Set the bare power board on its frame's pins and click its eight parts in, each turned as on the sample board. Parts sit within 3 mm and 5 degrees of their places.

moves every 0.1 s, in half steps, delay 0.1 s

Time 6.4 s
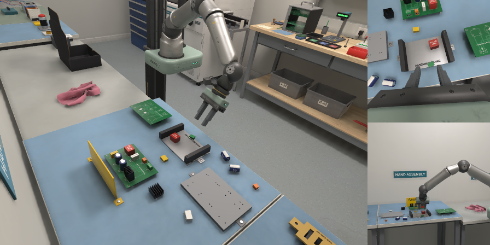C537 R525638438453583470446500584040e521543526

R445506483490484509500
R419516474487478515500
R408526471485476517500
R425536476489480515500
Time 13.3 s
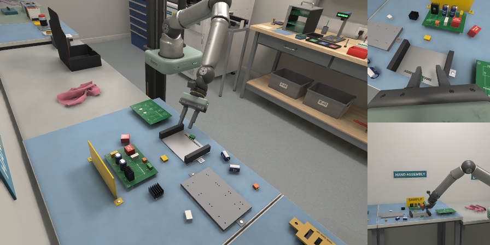C537 R513645437466571439412500548035e542543540

R540536504498512500500
R518522501500506500500
R506508500500502500500
R498500500
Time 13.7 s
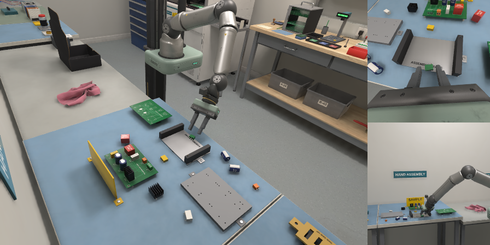C537 R521651438461571441417500555035e550552542

hold
R500500498
R496508494500496500500
R491516490500494500500
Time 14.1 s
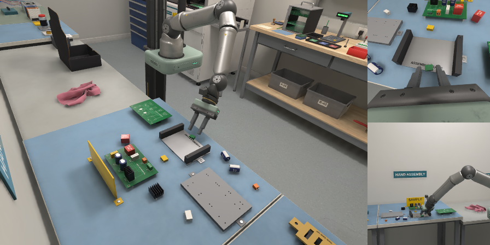C537 R521651438461571441416500555035e550552542

R491518488
R493516488500498500500
R496512492
R498506496
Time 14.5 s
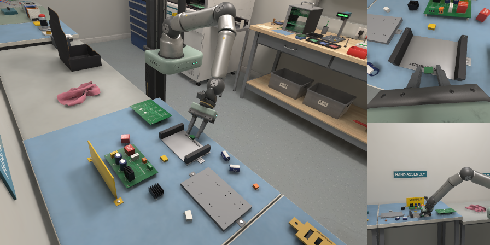C537 R519655435463571440415500553035e549555539

R500502498
hold
hold
R500500500500500500465
hold
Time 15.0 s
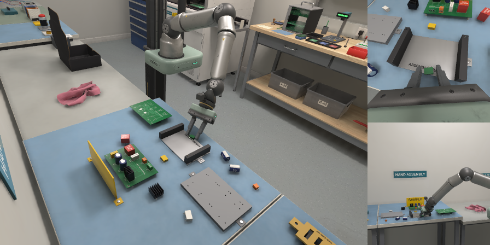C537 R519656435463571440415500553035e549556538

hold
hold
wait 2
R496474498500498500500
R486450497500496500500
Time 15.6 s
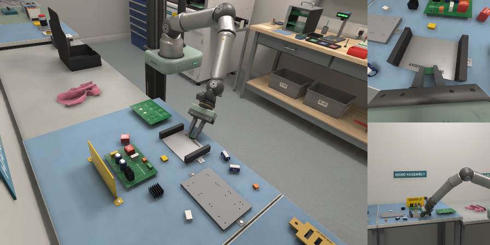C537 R519656435463571440415500553021e549556538

R455442488502488500500
R423448478502478500500
R400464471502472498500
R396482469500468498500
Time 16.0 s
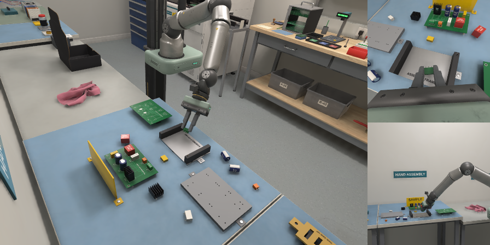C537 R510644432468571437410499544021e540544537

R396500469500468500500
R396514471498470500500
R402532473498472500500e415518448
R417546476498474500500e425534450
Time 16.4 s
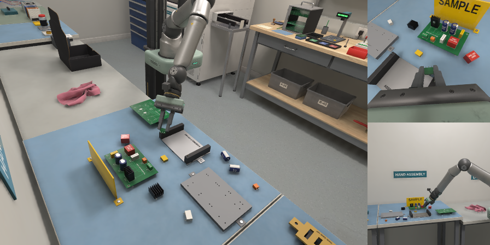C537 R487644426484571432402500522021e520540527

R445550485498484500500
R474548493498492500500
R492534496
R496520500500500500500
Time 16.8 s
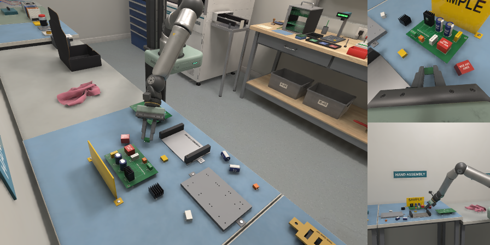C537 R474653422493571430400500509021e510549518

R502508500
R502502500
hold
hold
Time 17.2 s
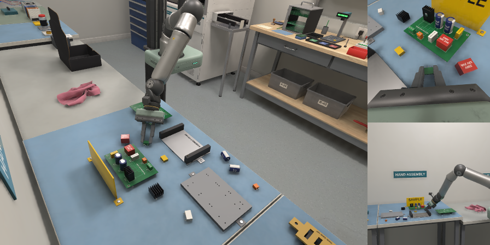C537 R473657422494571430400500508021e511551517

R500500500500500500510
R500500500500500500506
hold
hold
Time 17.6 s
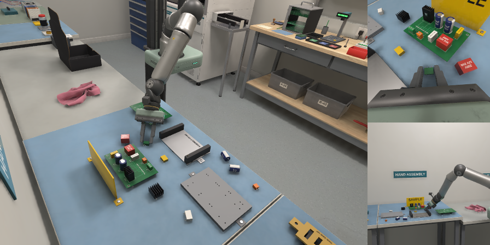C537 R473657422494571430400500508027e511551517

R500498500
R500490504
R501480510
R501474514
R501474512
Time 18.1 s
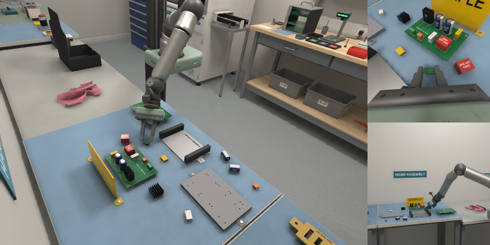C537 R474655423494571429400500509027e511549519

R500484508
hold
hold
hold
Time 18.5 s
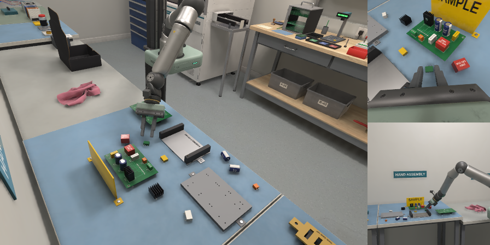C537 R474651425494571430400500508027e511546520

R503482514504502502500
R506468534510502505500
R511474565523506515500
R515488591535508524500
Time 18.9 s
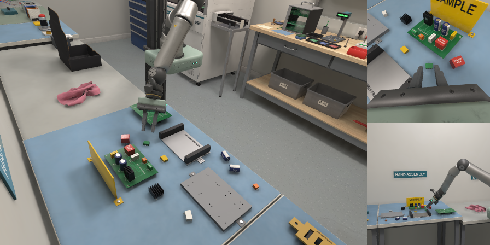C537 R474647430490574434401496510027e510540523

R511486602538508532500
R501480602536508536488
R498482606534506542500
R492482611533504548500e536476534
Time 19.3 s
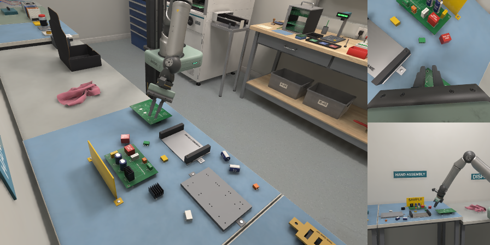C537 R476643452467584456406469512015e501525533

R488482609529500555500
R483482601523498559500
R485486587515494563500
R490490573509488564500
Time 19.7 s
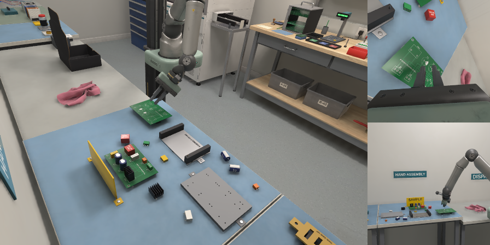C537 R473639474435569470427432502015e512521540

R499498556503482562500
R508508540497478558500
R523524527493474554500
R535536518491470551500
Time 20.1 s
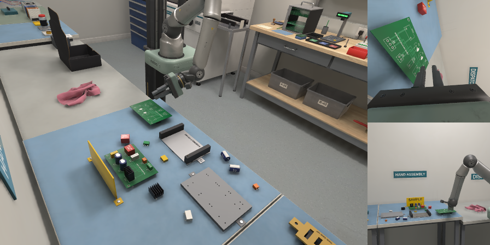C537 R474640485416535459464407494015e534533541

R545550512486466545500
R548560507486464537500
R530548498491474524500
R506528492495486512500
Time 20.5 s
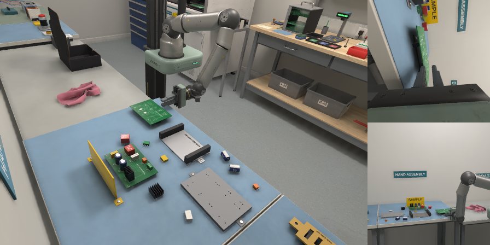C537 R484651487423504436496400498015e556562543

R496512492
hold
R500500500500500500500
hold
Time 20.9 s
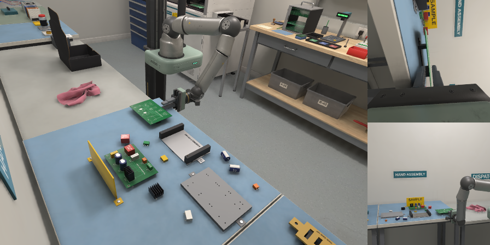C537 R483653486426500433499400500015e559570543

R498500498
R492500492
R483500485e487502485
R483500485500500502500e487504483
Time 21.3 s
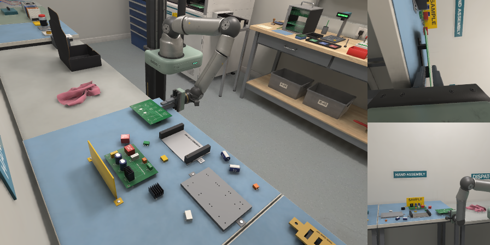C537 R482653485426500433500400500015e559570543

R485500487
R489500491
R494500494
R498500498
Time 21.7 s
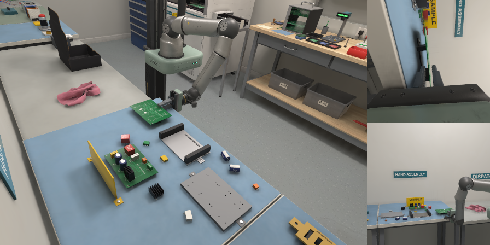C537 R479653482426500433500400500015e556571540

hold
R500500500500500500485
hold
hold
hold
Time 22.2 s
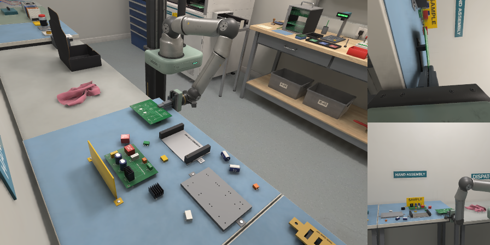C537 R479653482426500433500400500001e556571539

hold
hold
R500484500
R504468496
R519458477
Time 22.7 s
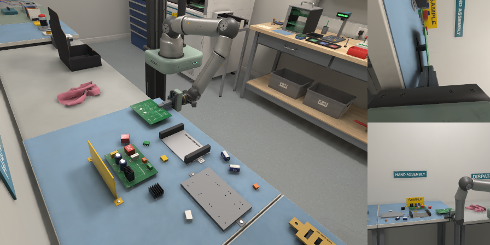C537 R479652482426500433501400500001e556570540

R538460452500502500500
R555472435
R562486425
R566492422
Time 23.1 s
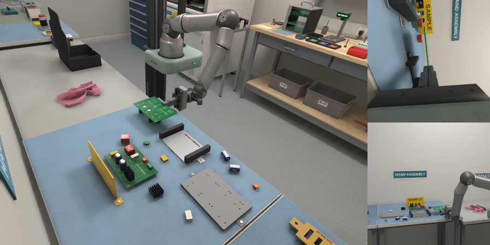C537 R487644473425500434500400500001e555562541

R566496422500502500500
R564498423
R564500421
R564500423500500500500
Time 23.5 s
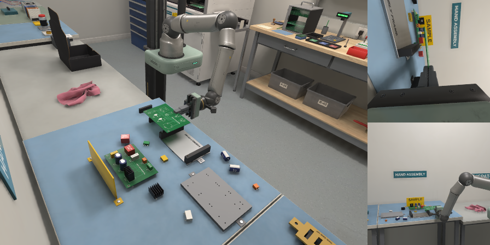C537 R501643456424500435500400500001e553564538

R566502422
R562508425500500500500
R555512433
R534518456498500500500
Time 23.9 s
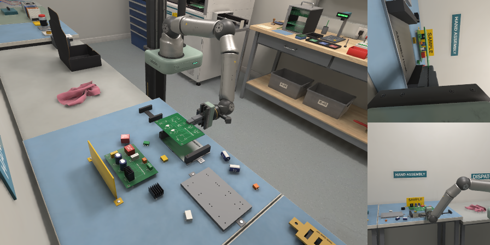C537 R516643439423500436500400499001e551574533

R515522481
R504516496
hold
R500500500
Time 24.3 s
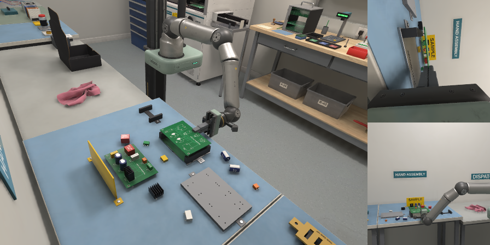C537 R520647433423500436500400500001e549582531

hold
hold
R498502502
R498506502
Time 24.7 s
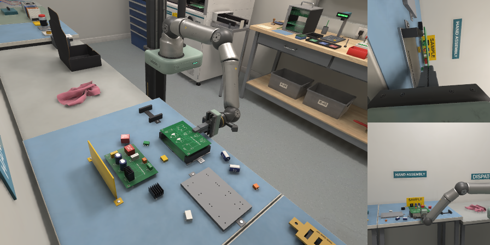C537 R520647433423500436500400500001e550582531

R500510502
R500514500
R500512500
R500508500
